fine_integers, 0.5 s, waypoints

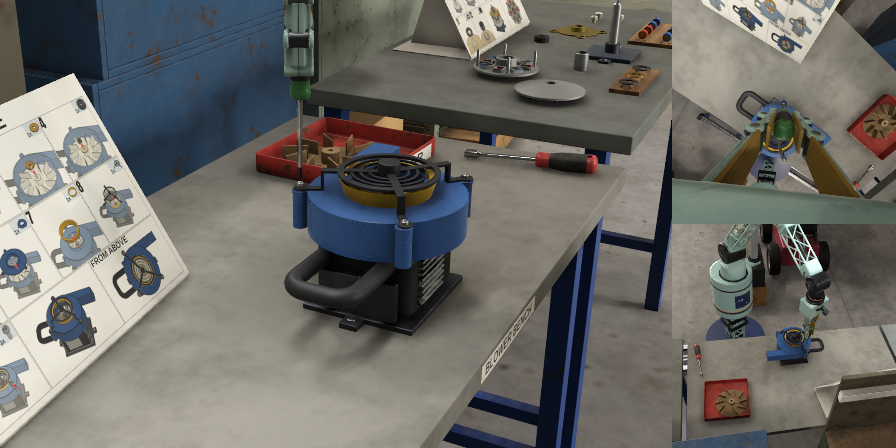R 830 -49 319, 0 0 -100, 0 -100 0, 30. Base. Camera 817 1106 603, -3 -92 -40, -100 3 0
82955,-4930,31855,-31415,-43,-19,3005,0,0,0

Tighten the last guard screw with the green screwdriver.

82960,-4931,31931,-28721,-12696,-11,0,-5,7,0
